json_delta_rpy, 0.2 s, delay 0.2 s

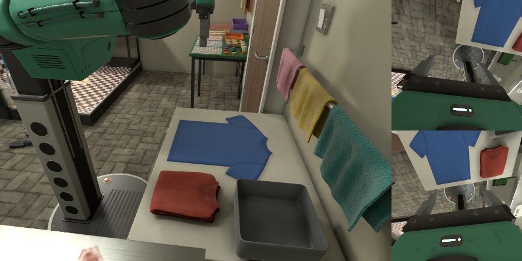R 500 -35 417, 0 0 -100, 0 -100 0, 110. L 408 292 455, 0 0 -100, 0 -100 0, 110. Base. Camera 547 -779 571, -7 83 -55, 99 10 3

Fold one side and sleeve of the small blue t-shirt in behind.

{"right": {"position": {"x": -0.1, "y": 0.0, "z": -18.1}}, "left": {"position": {"x": 0.2, "y": 0.0, "z": -19.2}}}
